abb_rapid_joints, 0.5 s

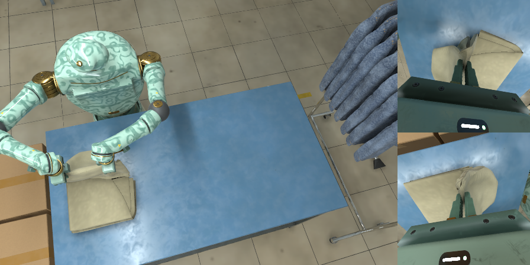R joints 125 43 -96 93 -114 125 97, 532 -232 186, -10 0 -99, -99 -1 10, 7. L joints 119 1 -87 65 152 -125 18, 539 -32 192, -11 -1 -99, 99 -4 -11, 8. Torso joints 196. Base. Camera 1048 144 1497, -39 16 -91, 28 96 6
T_ROB_R: MoveAbsJ [125.2,42.9,-96.5,93.1,-114.3,124.6,96.9], vmax, fine, tool0;
T_ROB_R: g_MoveTo 7.0;
T_ROB_L: MoveAbsJ [119.4,0.7,-87.2,64.8,151.6,-125.3,17.9], vmax, fine, tool0;
T_ROB_L: g_MoveTo 7.6;
Set_torso [195.7];
Set_base [0.0,0.0,0.0];

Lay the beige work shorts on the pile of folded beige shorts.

T_ROB_R: MoveAbsJ [124.8,40.9,-96.8,88.9,-115.6,122.8,95.4], vmax, fine, tool0;
T_ROB_R: g_MoveTo 4.4;
T_ROB_L: MoveAbsJ [118.7,-1.5,-86.7,58.6,148.5,-126.1,14.1], vmax, fine, tool0;
T_ROB_L: g_MoveTo 5.2;
